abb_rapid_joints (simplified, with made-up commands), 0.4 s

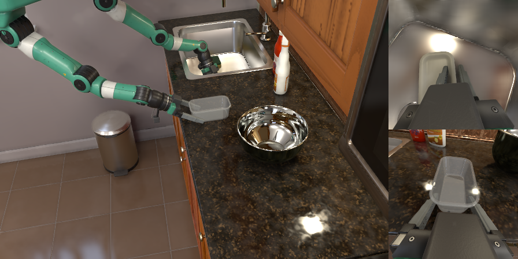R joints -26 48 40 -142 40 134, 555 180 932, 50 69 -53, 81 -59 0, 77. L joints 64 37 31 -142 61 94, 325 559 738, 57 -6 -82, -10 -99 0, 26. Torso joints 359. Base. Camera 1411 -641 1864, -56 52 -65, 71 70 -6
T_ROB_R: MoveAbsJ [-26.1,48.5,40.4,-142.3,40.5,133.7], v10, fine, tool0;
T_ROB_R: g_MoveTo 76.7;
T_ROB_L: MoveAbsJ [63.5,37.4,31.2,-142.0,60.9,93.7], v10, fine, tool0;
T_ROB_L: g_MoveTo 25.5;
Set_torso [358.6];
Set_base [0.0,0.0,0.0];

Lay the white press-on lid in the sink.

T_ROB_R: MoveAbsJ [-26.0,48.7,39.7,-141.6,40.3,133.3], v10, fine, tool0;
T_ROB_R: g_MoveTo 80.0;
T_ROB_L: MoveAbsJ [63.4,35.3,37.5,-143.4,64.3,96.9], v80, fine, tool0;
T_ROB_L: g_MoveTo 25.8;
